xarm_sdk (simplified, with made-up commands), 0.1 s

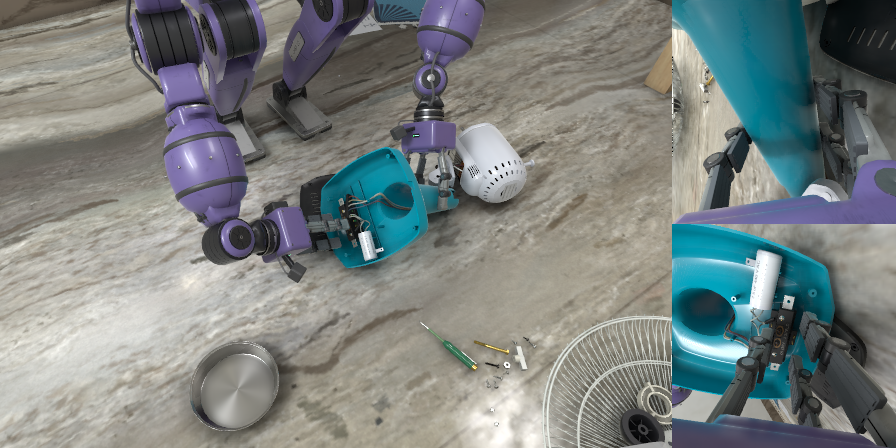R 451 -62 73, -6 86 -51, -49 -47 -74, 26. L 492 149 70, 59 -38 -71, -81 -26 -53, 68. Camera 931 -348 778, -54 33 -78, 53 85 -1
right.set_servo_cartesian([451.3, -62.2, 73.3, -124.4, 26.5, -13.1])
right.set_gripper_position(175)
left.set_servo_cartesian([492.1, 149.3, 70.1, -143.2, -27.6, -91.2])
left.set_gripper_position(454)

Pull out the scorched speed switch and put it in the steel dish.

right.set_servo_cartesian([449.9, -54.1, 68.3, -124.5, 25.8, -13.1])
left.set_servo_cartesian([491.6, 150.2, 70.0, -143.0, -26.7, -91.3])
left.set_gripper_position(331)
